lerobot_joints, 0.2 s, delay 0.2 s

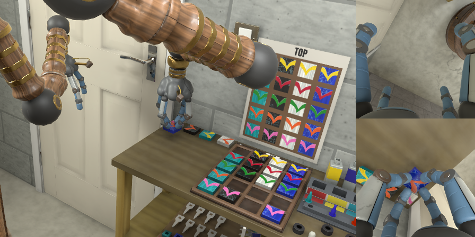R joints 24 67 -98 88 67 -82 -23, 670 -13 864, 0 0 -100, -1 100 0, 31, tips 0 -25 179, 27 0 178, 0 25 179, -27 0 179. L joints -40 24 79 113 -26 -116 41, 519 436 853, 0 0 -100, 0 -100 0, 195, tips 0 110 179, 110 0 179, 0 -110 179, -110 0 179. Torso joints 421. Base. Camera -280 -710 1461, 73 52 -44, 61 -78 10
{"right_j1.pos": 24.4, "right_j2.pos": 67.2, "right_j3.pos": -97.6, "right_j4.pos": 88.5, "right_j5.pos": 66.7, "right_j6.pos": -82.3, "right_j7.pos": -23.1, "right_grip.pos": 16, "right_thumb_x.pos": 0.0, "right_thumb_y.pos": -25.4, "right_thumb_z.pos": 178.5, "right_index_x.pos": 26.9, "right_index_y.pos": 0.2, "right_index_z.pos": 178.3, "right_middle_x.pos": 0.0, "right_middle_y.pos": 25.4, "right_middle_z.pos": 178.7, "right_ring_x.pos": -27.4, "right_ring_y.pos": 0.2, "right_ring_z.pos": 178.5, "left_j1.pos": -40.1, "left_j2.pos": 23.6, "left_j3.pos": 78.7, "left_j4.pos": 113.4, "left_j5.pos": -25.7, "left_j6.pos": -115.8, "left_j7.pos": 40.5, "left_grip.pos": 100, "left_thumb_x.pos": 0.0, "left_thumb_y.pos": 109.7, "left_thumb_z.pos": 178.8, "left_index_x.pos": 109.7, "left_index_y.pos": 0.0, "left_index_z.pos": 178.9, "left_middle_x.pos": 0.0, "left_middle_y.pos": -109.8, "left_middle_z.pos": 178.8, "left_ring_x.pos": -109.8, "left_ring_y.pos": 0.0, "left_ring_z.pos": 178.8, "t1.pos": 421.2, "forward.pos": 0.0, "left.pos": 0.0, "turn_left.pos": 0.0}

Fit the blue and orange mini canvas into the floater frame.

{"right_j1.pos": 39.4, "right_j2.pos": 65.9, "right_j3.pos": -99.0, "right_j4.pos": 98.0, "right_j5.pos": 64.6, "right_j6.pos": -85.1, "right_j7.pos": -9.2, "right_grip.pos": 8, "right_thumb_x.pos": 0.0, "right_thumb_y.pos": -16.4, "right_thumb_z.pos": 174.5, "right_index_x.pos": 13.9, "right_index_y.pos": 0.2, "right_index_z.pos": 172.3, "right_middle_x.pos": 0.0, "right_middle_y.pos": 11.4, "right_middle_z.pos": 171.7, "right_ring_x.pos": -13.3, "right_ring_y.pos": 0.2, "right_ring_z.pos": 171.7, "left_j1.pos": -40.2, "left_j2.pos": 23.5, "left_j3.pos": 78.8, "left_j4.pos": 113.3, "left_j5.pos": -25.6, "left_j6.pos": -115.6, "left_j7.pos": 40.6, "left_grip.pos": 100, "left_thumb_x.pos": 0.0, "left_thumb_y.pos": 109.7, "left_thumb_z.pos": 178.8, "left_index_x.pos": 109.7, "left_index_y.pos": 0.0, "left_index_z.pos": 178.9, "left_middle_x.pos": 0.0, "left_middle_y.pos": -109.8, "left_middle_z.pos": 178.8, "left_ring_x.pos": -109.8, "left_ring_y.pos": 0.0, "left_ring_z.pos": 178.8, "t1.pos": 422.6, "forward.pos": 0.1, "left.pos": 0.1, "turn_left.pos": 0.0}
